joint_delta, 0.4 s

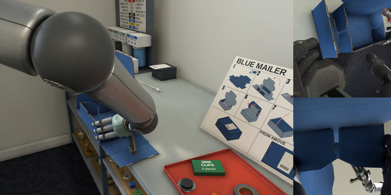R joints 77 49 -119 93 -9 33 -39, 502 -84 849, -1 86 -51, -100 -1 0, 126, tips 0 -89 137, 23 75 145, 0 76 145, -23 77 144. L joints 76 87 -102 133 -28 -4 -152, 431 214 934, 39 -59 -71, -23 -81 54, 84, tips 0 52 145, 23 -50 147, 0 -50 147, -23 -51 147. Torso joints 757. Base. Camera 254 -783 1265, 43 82 -39, 89 -46 0

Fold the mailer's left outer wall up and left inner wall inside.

R499499500499501499500500t500507505i500495502m500500500r500501500 L410500440353653775383501t500501500i500500500m500499500r500500500 B500500500
